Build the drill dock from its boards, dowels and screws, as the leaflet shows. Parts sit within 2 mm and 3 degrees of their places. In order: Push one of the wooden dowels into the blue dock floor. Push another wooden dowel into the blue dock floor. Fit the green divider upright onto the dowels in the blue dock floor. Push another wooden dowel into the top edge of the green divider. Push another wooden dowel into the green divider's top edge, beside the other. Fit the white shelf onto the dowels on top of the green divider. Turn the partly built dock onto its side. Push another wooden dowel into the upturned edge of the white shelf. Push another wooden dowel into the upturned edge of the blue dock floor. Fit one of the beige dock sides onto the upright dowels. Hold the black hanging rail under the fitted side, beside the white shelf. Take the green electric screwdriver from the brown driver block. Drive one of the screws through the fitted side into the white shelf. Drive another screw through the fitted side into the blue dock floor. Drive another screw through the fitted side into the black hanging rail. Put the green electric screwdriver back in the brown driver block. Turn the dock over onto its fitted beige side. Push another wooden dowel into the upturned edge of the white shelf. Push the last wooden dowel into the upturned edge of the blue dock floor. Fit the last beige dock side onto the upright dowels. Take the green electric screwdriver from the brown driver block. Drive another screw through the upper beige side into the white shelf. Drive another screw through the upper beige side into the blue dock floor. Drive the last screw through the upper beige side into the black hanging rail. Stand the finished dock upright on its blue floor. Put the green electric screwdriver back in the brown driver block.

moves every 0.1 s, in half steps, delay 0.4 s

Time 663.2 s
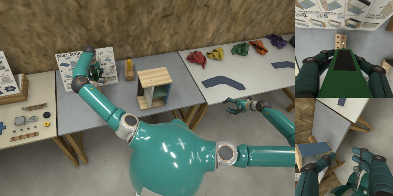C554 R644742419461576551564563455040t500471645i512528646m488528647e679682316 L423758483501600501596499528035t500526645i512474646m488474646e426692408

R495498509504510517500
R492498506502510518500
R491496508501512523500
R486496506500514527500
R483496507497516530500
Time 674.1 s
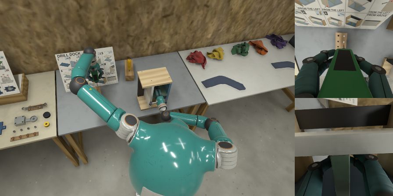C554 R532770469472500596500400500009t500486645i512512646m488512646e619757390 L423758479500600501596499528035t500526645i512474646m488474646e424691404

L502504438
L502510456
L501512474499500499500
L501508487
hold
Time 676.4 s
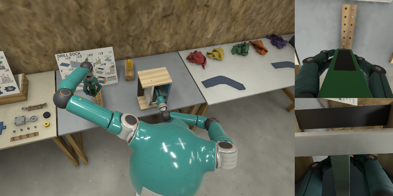C554 R532770469473500596500400500009t500486645i512512646m488512646e619757390 L423762452501600500596499528035t500526645i512474646m488474646e414684380

L501504499
L501504499
L500502500
L500502500
hold
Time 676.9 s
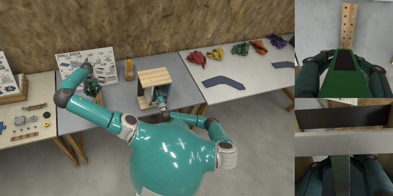C554 R532770469473500596500400500009t500486645i512512646m488512646e619757390 L423764452501600500596499528035t500526645i512474646m488474646e415684381

hold
hold
hold
hold
hold
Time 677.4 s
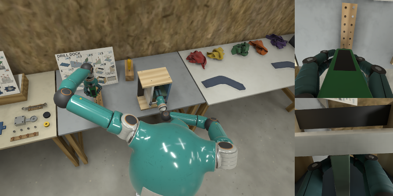C554 R532770469472500596500400500009t500486645i512512646m488512646e619757390 L424765452501600500596499528035t500526645i512474646m488474646e415684381

hold
hold
hold
hold
hold
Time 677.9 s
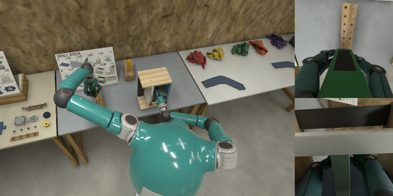C554 R532770469473500596500400500009t500486645i512512646m488512646e619757390 L424765452501600500596499528035t500526645i512474646m488474646e415684381

hold
hold
hold
hold
hold
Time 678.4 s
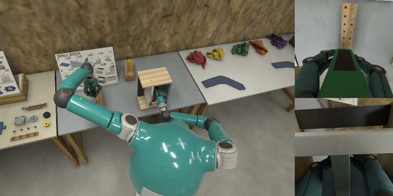C554 R532770469473500596500400500009t500486645i512512646m488512646e619757390 L424765452501600500596499528035t500526645i512474646m488474646e415684381

L499492499
L500478497
Rt500540471m500466479 L504458501500500500500
L511444502
L537436506
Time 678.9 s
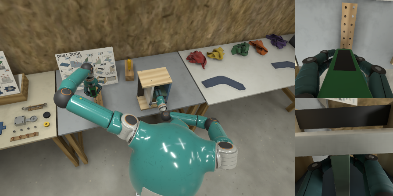C554 R532770469473500596500400500009t500486645i512512646m488512646e619757390 L424765452501600500596499528035t500526645i512474646m488474646e415684381

L563434511
L577432513
L582430514
L579424514
L574418513
